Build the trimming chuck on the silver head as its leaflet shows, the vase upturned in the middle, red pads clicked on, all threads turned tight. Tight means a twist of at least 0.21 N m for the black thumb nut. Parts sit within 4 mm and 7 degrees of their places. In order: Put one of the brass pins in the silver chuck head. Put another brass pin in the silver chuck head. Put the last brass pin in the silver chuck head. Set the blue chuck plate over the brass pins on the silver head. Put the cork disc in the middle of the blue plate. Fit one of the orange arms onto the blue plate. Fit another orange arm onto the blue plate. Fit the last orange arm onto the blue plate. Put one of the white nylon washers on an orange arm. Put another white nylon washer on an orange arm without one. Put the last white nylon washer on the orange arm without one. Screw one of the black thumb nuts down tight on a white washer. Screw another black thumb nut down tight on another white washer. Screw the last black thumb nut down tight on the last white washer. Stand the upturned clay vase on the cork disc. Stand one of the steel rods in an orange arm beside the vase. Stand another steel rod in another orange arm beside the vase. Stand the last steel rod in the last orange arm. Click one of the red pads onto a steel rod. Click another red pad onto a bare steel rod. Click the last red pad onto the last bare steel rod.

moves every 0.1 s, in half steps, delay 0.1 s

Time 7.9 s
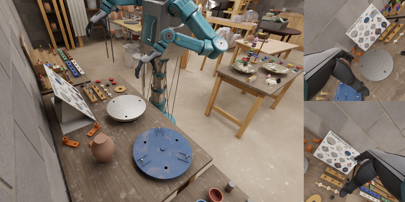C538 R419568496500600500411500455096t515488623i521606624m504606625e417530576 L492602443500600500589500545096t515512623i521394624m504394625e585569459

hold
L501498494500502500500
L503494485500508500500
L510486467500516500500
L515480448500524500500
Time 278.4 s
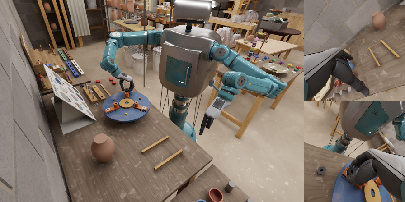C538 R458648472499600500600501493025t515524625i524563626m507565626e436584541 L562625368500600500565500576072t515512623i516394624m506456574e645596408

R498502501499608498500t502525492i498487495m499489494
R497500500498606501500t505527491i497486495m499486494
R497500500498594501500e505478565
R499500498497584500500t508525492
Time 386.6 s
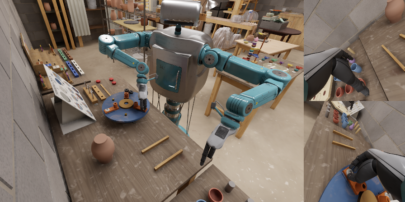C538 R489649427500600500496500400012t515532624i524558626m506560626e429579488 L558634339500600500565500576072t515512623i516394624m506456574e635584397

Rt500505500i500493500m500494500
Rt500505500i500494500m500494500
R500500500499502498500t500505500m500494500
R501500502499514498500t500505500m500495500
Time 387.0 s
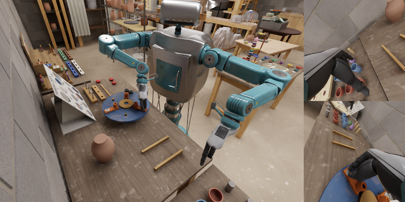C538 R489649427500600500496500400000t516538625i524552626m506553626e429579489 L558634339500600500565500576072t515512623i516394624m506456574e635584397

R500500503500528500500t500505498i499494498m500498498
R500500500500536500500t501514494i497490496m499495496
R500500500500536500500t502520491i496487495m499492495
R500502500501536502500t502513495i498493497m499495498e521504471
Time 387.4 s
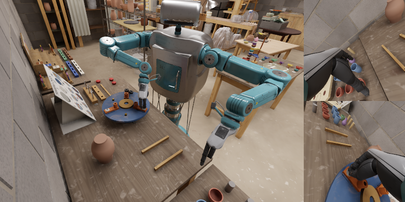C538 R489648428501600500473500404000t515543623i522546624m506549623e432582485 L558634339500600500565500576072t515512623i516394624m506456574e635584397

R498502497501538502500t501506498i500497499m500498500
R498502497500538500500t501502500i500499500m500500501
R499502498500538500500m501499500
R500502500501536502500t501504499
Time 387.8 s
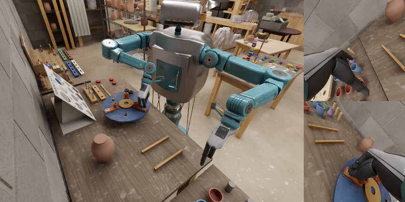C538 R489648428501600500448500415000t515542624i523545624m506550625e436584479 L558634339500600500565500576072t515512623i516394624m506456574e635584397

R500502500501536502500
R500502500500536500500
R500502500500538500500e525510477
R499502498500538500500
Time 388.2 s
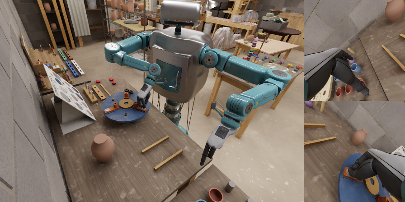C538 R489648428501600500427500431000t513541624i523546624m507550624e442586475 L558634339500600500565500576072t515512623i516394624m506456574e635584397

R499502498501538502500i500499499
R500502500501536502500e525504480
R500502500500536500500t503506498
R500502500500536500500t503507498i500502500m499497499
